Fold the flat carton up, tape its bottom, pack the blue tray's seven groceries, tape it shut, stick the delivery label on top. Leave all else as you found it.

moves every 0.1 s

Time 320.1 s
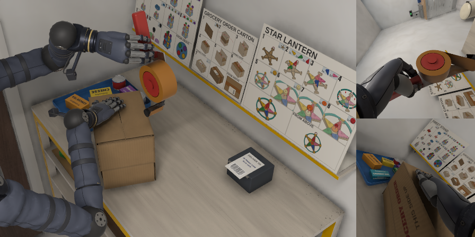C538 R438749558513594532535466587029t555604574i527642599m504653602r483644598l460623585e441750452 L480657519581534548444518581016t515470624i519439625m504440625r487442622l472443608e403690573

Ri501498501m500494506
Ri501498500
R500500501500500500500 L499500501
Ri500499499 L495508499501503500500
Ri500498500m500495504r499501499 L488518496503508502500e490507513
Ri500500499m501496504 L481529494504513503500e484513519
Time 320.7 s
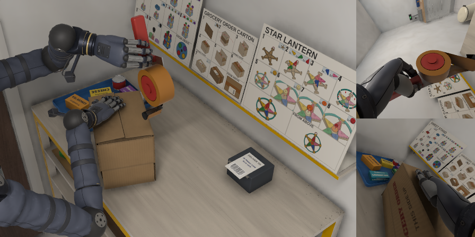C538 R438749559513593534535464586028t555604574i527643596m504652603r483644598l460623585e441750452 L478661518583534544449515585016t515470624i519439625m504440625r487442622l472443608e401692576

Ri500501498 L475538493506516504500
Ri500499502m501495505 L473544492507518504500
Rm501495505 L474543491506518505500
Ri499498504 L477544493506516505500
Ri499498503m502495506 L481544495505513503500
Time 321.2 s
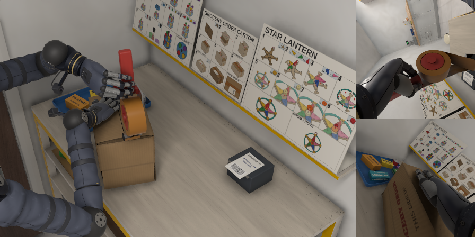C538 R437749559513593533535464586029t555604574i527643596m504652603r482645597l460623585e441751452 L465683513590537522477501597016t515470624i519439625m504440625r487442622l472443608e389705587

Ri499499501 L488545498503508502500
Ri500498502m502495505 L495543501502503501500
Rm502496504 L498534508505502501500
Ri500499501 L496521516508503501500
L492509522513505501500
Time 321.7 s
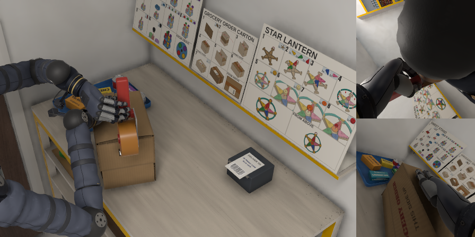C538 R438749558513593534535464586029t555604574i527643596m504652603r482645597l460623585e441751452 L462703514591538517485492599016t515470624i519439625m504440625r487442622l472443608e379715592

R500503500 L489502524517508500500t500462482i501524490m500509496l501500500
Ri499500502m502497504 L490497522516508499500t497463482i501527488
L492497517512505499500t493465482r500503499
Ri498497504 L495497512507502499500t487465483i496524491m500504498
Ri498497504 L498494509503501499500t485466484i496523492
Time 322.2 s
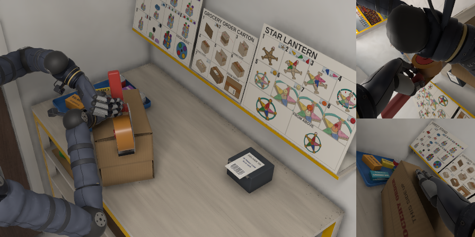C538 R437749559513593533535464587031t555604574i528645595m507655601r482645597l460623585e441750453 L457703525594532514496470595013t527468623i524435626m504444623r488448620l473444608e370708599

Ri498497504m499495506 L498491510500500499500t484467484m500502499
Rm498495506 L497488511499500499500t483470485i499524491
Ri498496505 L496488511498500499500t482473486l500499501
Rm498494506 L495488512498500499500t482474487i499524491
Ri498496504m498493506 L495490511499500499500i499524492m501503499
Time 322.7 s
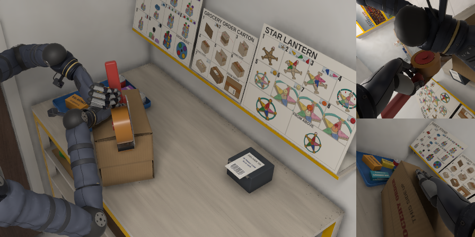C538 R437749559513593533535464587030t555604574i527644596m506654602r482645597l460623585e441750453 L455698529595530511497475597013t525466623i522433627m504442624r488448620l473443609e364707601

Ri498496504m497494506 L496492509500499499500
Rm497495505 L498495506t483472486i499525491m501504498l500501500
L499498503501499500500
Ri499495504 L500499502i499527490
Lt483471485i500532487
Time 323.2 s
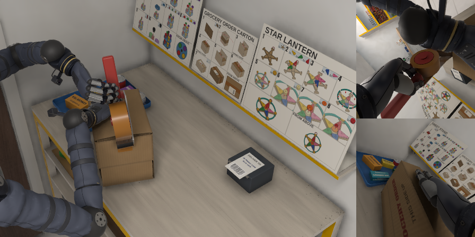C538 R437749559513593533534464587030t555604574i526644596m505653602r482645597l460623585e441750453 L454696531595529510497478597013t525466623i519433627m504442624r488448620l473444609e361707602

Lt484470484i500532486m500506498l500499500
Ri499495505m498496504 L502498500496498501500
L504497498489496502500t484469484i500528489
L506495496482494502500i499526490m501505498l500501500
L508493495476493502500i499530488
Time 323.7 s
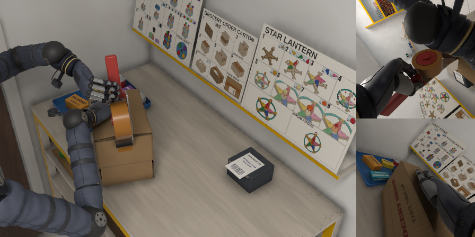C538 R437748559513593533534464587029t555604574i526643596m504653602r482645597l460623585e441750453 L456695530594532509492494600014t520467623i519435626m503440625r487446621l473443609e362711601

Ri500496505m498496505 L505491500476494501500t489467483i501531487m501509496r501504499
L501489510481496499500i498527489r501507497l500499500
Rm498496504 L498491518486498498500t492465483m501509496l499499500
Ri499495506m498496504 L496495523490499498500m501508497r502509496
L496499524493500497500
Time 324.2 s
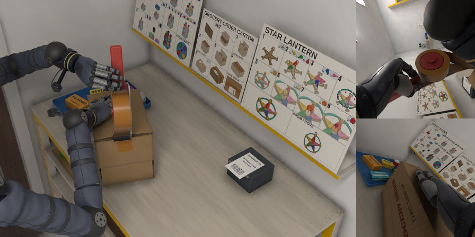C538 R437748559513593534535464587029t555604574i526643597m504653602r482645597l460623585e441750452 L456691536594534504486528595016t513470624i517439625m504440625r487443622l472443609e355717602

Ri500496505 L496501525494501498500
L495503527497501498500
R502503499m499497503 L494503528t495465484i503525489r501508497l501500500
R502501499i500498502m499498503 L494505528501501499500
R502498499 L495505527501501499500
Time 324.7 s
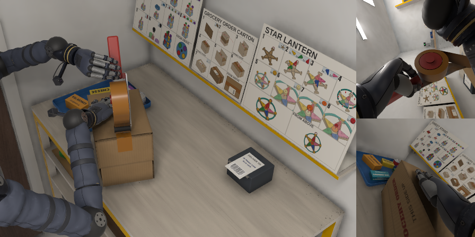C538 R437749558513594533535465587028t555604574i526641599m504652603r482645597l460623585e441750452 L453692550595530500489533594016t513470624i517439625m504440625r487443622l473443609e342717604

R501491498m499498502 L496505523501501499500
R500483496i500499501m499497503 L497504518
R493484485500503500500i500502497m500501498 L497503515
R484493471500506500500i500503496m501503496 L496502514501500500500
R480499462500507500500 L496502514500500500500
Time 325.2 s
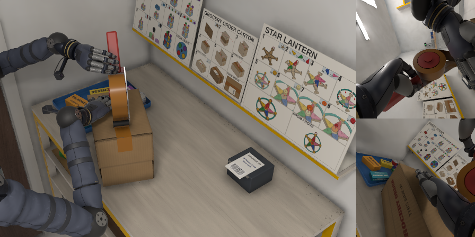C538 R434743552514594532539465585027t555604574i526641599m503651604r482645597l460623585e441751452 L451694560596529499491534594016t514471624i516439625m504441625r488445621l473443609e336720603

R480500461500507501500i500502498m501502498 L497502514
R480501461499508501500 L497502514
R481502462499508500500e492509486 L497502515501500499500e493499500
R486508474499505500500e494507486 L496502519
R493515488499502500500e495507486 L494501525t495465484m500506498l500501500
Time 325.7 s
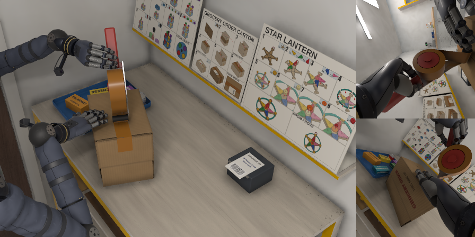C538 R424745532518594530550465579029t555604574i526643596m504653602r482645597l460623585e436757443 L449694568596528498491535593016t514471624i516438625m504441625r488446621l473443609e332721602

R498517497e496506488 L494502524
R500513500e497504491 L496502519501500500500
R500508500e499502495 L498501511
hold
hold
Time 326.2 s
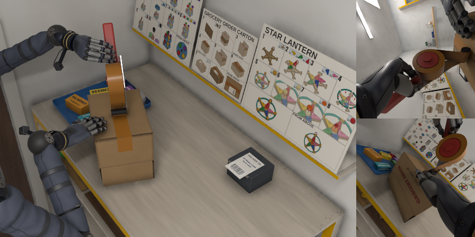C538 R424750531518594530550465579031t555604574i527644596m504655600r482646596l460623585e435759439 L447695576596528498492535593016t515471624i516438625m504441625r488446621l473444609e330722602

hold
Ri500499502m500497503r500499502 L499501507
L497501515
Rm500497504r500498502 L494501522t493466484l500499500
Ri500498502r500497503 L493501527
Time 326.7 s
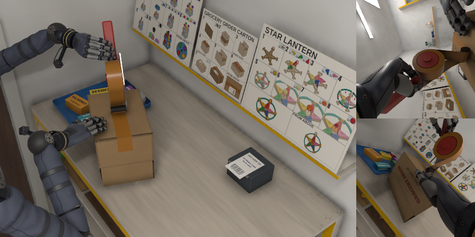C538 R424750531518594530550465579031t555604574i527644596m504655600r482646597l460623585e435759439 L445695582596528498492535593016t515471624i516438625m504441625r488446621l473444609e329722602

Ri500497503m501497504r500497503 L492501530
Ri500498502r500498501 L492501530
R500502501499500501500i501499501 L492501530e497496501
L493501529e498495502
Rm500497503r500500501 L494500527e500495502
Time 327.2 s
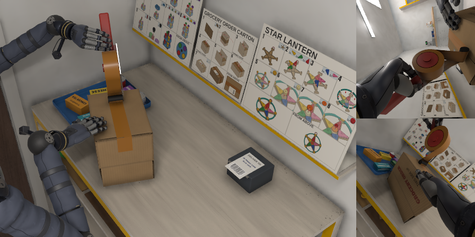C538 R424750532519593530550464579030t555604574i527643597m505654601r483644597l460623585e435759439 L441695598596528498492536593016t515471624i516438625m504441625r488447621l473443609e328722602

R500502500r499500500 L494501525
Ri500499501r499500501 L495501522502499499500
Rr500499502 L496501518
Rm500496504r500498502 L497501514501500500500
Rr500498502 L498501511
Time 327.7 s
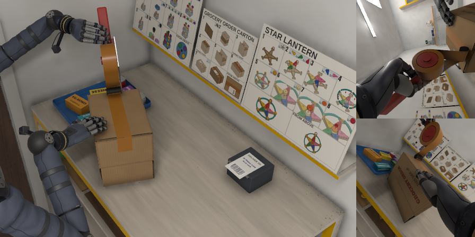C538 R424750532518593530550465579030t555604574i527643597m504654601r482645597l460623585e435759439 L438695609596527498492535593016t515470624i516438625m504441625r488447621l473443609e329721602

Rr500499500 L499502510496500500500
Rm500496505r500499502 L499503510491499500500
L499504513485498500500
L498504516481497499500t494466485i504524490m500505498r500506497l500501500
Rr500497503 L496506520479497499500e507519492
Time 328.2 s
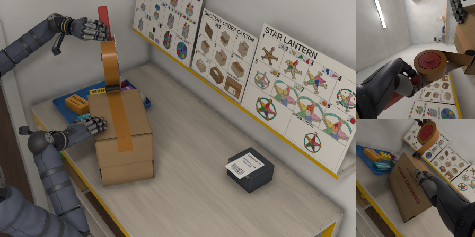C538 R424750532519593530550464579030t555604574i527643597m504654602r482645598l460623585e435759439 L437697615596526495490555583016t512471624i516439625m504441625r487444621l473443609e330725601

Rr501495505 L494508523480497499500e511522490
Ri499499500r501496504 L495510521482498499500t502463485i504518492m501503498r502510495e510518491
Rr500499501 L496512517486498500500t504463486i504515494e508515492
Ri500501500r500500499 L497512510491499500500t505463486i503513494m500501499e507512493
Ri500499501 L498509505t506463486i500509497r501509495e505509494
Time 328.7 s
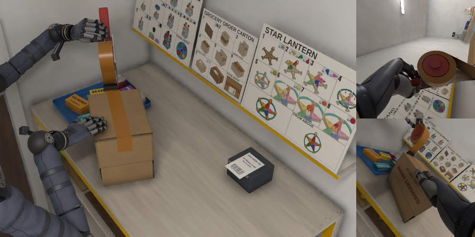C538 R424750532519593531550464579029t555604574i526643597m504653602r482644598l460623585e435759439 L435704625597524491487576563016t507475624i522445624m504442624r487442621l473441610e334734596

Ri501500500 L499505502t507463486i499505498m500501500l499503499
Ri500499500 L500501500t507464486i499506498
Rm500496504 L500498499499499500500t508464487i500508497r501508496
Ri500501498 L500498499t507465487i500510496l499503499
Lt507465487m500503499l498502499
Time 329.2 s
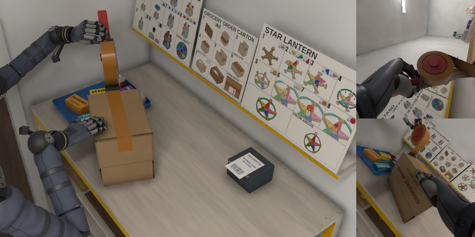C538 R424750532519593531550464579029t555604574i527643598m504653602r482644597l460623585e435759439 L435705626597523492487577563017t510473624i522442625m504441625r487441621l473441609e335736595

Ri500501497 L500500499t507466487
R500504500i500501497r500499502 L501500495499499500500i499510496
Ri501501497 L502500491497498500500t508465487
R500505499i501501497 L502500488492497500500t508465486
Ri501501496r501500500 L502499487487496500500
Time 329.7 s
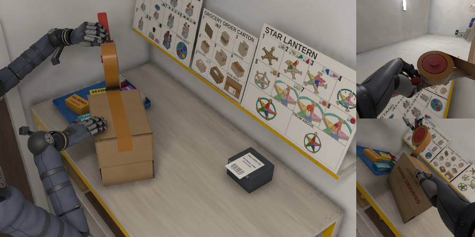C538 R424750532519593531550464579029t555604574i527643598m504653602r482645598l460623585e435759438 L436705623597524493485580559017t511473624i523442625m504441625r487441621l472441609e333738593

L502499490484496500500t509465486i498510496l499503500
Ri501501496 L501499494483496499500t512463486i498507497l499505499
Ri500501499 L501501496488498499500t514461485i499505498m500502499l498507499e501514489
Ri499499503 L501504496493499499500t517460485r501510495l498509498e505512490
Ri499498504m503495506 L502507495t518460485i500503499l497509498e503510491
